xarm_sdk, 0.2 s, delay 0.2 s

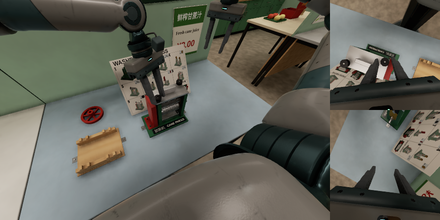R 542 -506 1128, 0 0 -100, 90 44 0, 66. L 413 -143 1057, -25 -13 -96, -47 88 0, 44. Base. Head -26 52. Camera 123 -35 1379, 55 -26 -80, -43 -90 0
right.set_servo_cartesian([542.1, -506.0, 1128.0, 180.0, -0.1, 116.3])
right.set_gripper_position(437)
left.set_servo_cartesian([413.4, -142.5, 1057.1, -179.9, -16.3, -152.1])
left.set_gripper_position(290)
base.move(0.0, 0.0, 0.0)
head.move(-25.6, 52.5)

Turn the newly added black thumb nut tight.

right.set_servo_cartesian([542.3, -506.2, 1127.7, 179.9, -0.1, 116.3])
left.set_servo_cartesian([414.1, -142.9, 1058.6, -179.9, -1.2, -152.2])
base.move(0.1, 0.2, 0.0)
head.move(-25.5, 52.5)
